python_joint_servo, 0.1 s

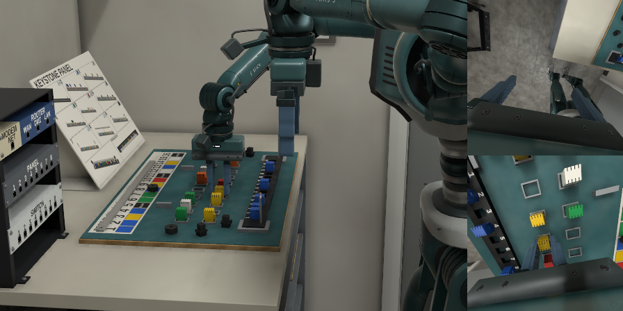R joints 90 36 -117 90 -90 62 -36, 482 -193 916, 0 0 -100, 100 0 0, 21. L joints -10 110 29 134 117 -89 50, 292 297 1180, 0 0 -100, 0 -100 0, 110. Torso joints 500. Base. Camera 216 1381 1487, 14 -95 -30, -99 -14 -2
right.servo_j([1.563, 0.631, -2.051, 1.573, -1.577, 1.082, -0.630])
right.gripper.move(0.021)
left.servo_j([-0.170, 1.920, 0.501, 2.337, 2.036, -1.550, 0.880])
left.gripper.move(0.110)
torso.move(0.500)
base.move(0.000, 0.000, 0.000)

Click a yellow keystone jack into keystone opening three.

right.servo_j([1.571, 0.635, -2.048, 1.580, -1.574, 1.089, -0.629])
right.gripper.move(0.000)
